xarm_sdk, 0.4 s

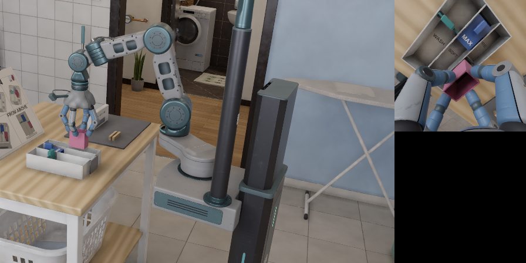R 534 32 130, 0 0 -100, 12 -99 0, 32, tips 0 -24 157, 38 0 158, 0 27 158, -38 0 158. Base. Camera -381 1388 797, 30 -88 -36, -93 -36 11
arm.set_servo_cartesian([534.1, 32.0, 129.6, -179.7, 0.2, 6.8])
arm.set_gripper_position(168)
arm.move_thumb(0.0, -24.0, 157.4)
arm.move_index(37.8, 0.0, 157.6)
arm.move_middle(0.0, 26.8, 157.6)
arm.move_ring(-37.9, 0.0, 157.9)
base.move(0.0, 0.0, 0.0)

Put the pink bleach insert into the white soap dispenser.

arm.set_servo_cartesian([533.1, 30.6, 124.2, -179.7, 0.1, 6.8])
arm.set_gripper_position(91)
arm.move_thumb(0.0, -22.9, 157.3)
arm.move_index(33.5, 0.0, 156.7)
arm.move_middle(0.0, 21.6, 156.0)
arm.move_ring(-33.9, 0.0, 156.9)
